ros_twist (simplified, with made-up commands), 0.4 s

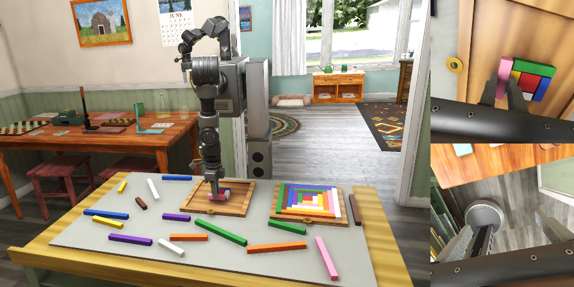R 414 -350 398, 0 0 -100, 0 -100 0, 110. L -7 559 62, 0 0 -100, 0 -100 0, 18. Base. Camera -364 1639 711, 28 -89 -35, -96 -27 -8

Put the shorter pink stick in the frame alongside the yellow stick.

right_twist: {linear: {x: 0.000, y: 0.000, z: 0.000}, angular: {x: 0.00, y: 0.00, z: 0.00}}
right_gripper: {position: 0.110}
left_twist: {linear: {x: 0.000, y: -0.007, z: -0.023}, angular: {x: 0.00, y: 0.00, z: 0.00}}
left_gripper: {position: 0.033}
cmd_vel: {linear: {x: 0.000, y: 0.000}, angular: {z: 0.000}}
